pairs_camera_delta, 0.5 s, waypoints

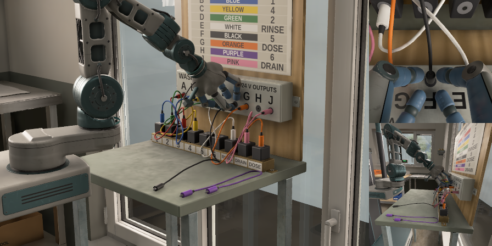R 132 -67 1832, 57 51 64, -14 -71 69, 30, tips 0 -25 157, 25 0 157, 0 23 156, -23 0 156. Base. Camera 523, -2 -97 -23

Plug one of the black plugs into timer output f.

position x=-9 y=+10 z=-7 rotation rx=+0.5 ry=+0.1 rz=-0.6 grip=+4 thumb thumb_x=+0 thumb_y=-1 thumb_z=+0 index index_x=+2 index_y=+0 index_z=+0 middle middle_x=+0 middle_y=+3 middle_z=+1 ring ring_x=-3 ring_y=+0 ring_z=+1 | base forward=+0 left=+0 turn_left=+0.0
